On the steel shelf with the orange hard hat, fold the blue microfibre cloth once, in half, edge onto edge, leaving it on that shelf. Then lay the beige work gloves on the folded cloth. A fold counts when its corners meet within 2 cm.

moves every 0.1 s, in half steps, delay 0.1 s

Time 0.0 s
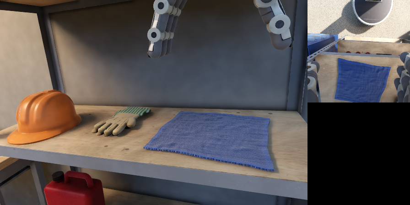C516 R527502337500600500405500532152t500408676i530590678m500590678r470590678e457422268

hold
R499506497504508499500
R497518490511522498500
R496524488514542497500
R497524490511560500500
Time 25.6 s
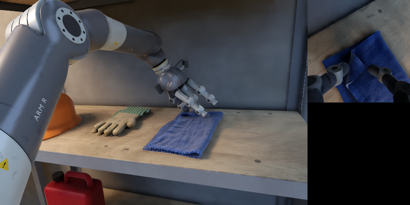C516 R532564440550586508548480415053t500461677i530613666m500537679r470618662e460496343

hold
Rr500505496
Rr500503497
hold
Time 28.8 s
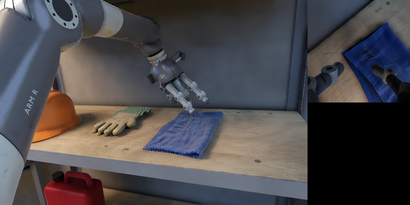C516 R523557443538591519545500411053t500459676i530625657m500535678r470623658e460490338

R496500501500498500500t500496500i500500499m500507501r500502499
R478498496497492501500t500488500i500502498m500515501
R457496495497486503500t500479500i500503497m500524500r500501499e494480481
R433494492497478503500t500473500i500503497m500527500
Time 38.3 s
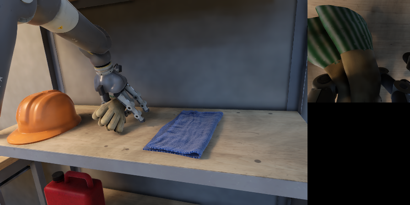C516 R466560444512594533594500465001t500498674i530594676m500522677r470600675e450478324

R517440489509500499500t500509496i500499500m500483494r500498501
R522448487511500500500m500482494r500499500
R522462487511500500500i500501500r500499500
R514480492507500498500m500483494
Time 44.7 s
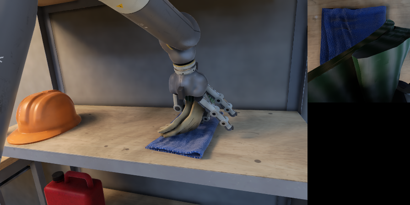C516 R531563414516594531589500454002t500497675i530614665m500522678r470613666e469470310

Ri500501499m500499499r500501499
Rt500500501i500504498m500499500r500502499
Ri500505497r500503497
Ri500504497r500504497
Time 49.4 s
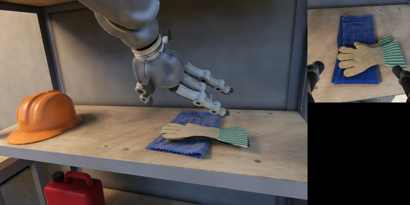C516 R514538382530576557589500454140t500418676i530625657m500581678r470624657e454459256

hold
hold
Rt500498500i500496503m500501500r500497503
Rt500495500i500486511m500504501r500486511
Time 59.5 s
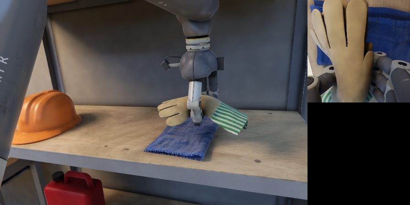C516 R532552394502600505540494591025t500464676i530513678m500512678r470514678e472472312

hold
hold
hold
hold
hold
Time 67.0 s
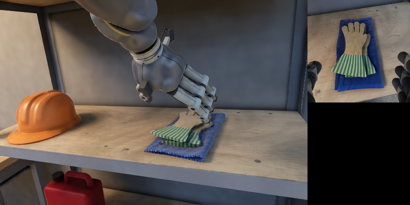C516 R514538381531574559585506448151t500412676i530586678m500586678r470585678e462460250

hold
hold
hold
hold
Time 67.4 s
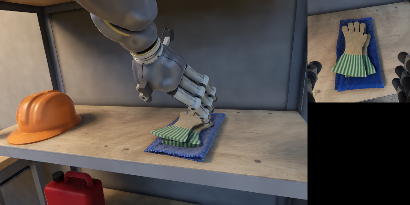C516 R514538381531574559585506448151t500412676i530586678m500586678r470585678e462460250

hold
hold
hold
hold
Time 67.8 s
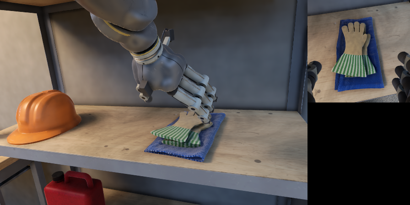C516 R514539381531574559585506448151t500412676i530586678m500586678r470585678e462460250

done
